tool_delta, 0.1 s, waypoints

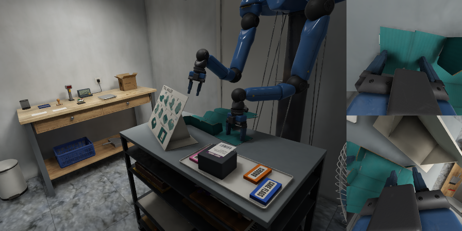R 98 268 1163, -30 95 -12, -90 -25 35, 44. L 297 484 975, -9 99 -5, -51 0 86, 90. Base. Camera 500, -3 33 94, 100 9 0

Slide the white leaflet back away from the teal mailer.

R547574470483507439500 L498500516500499500500 B500500500
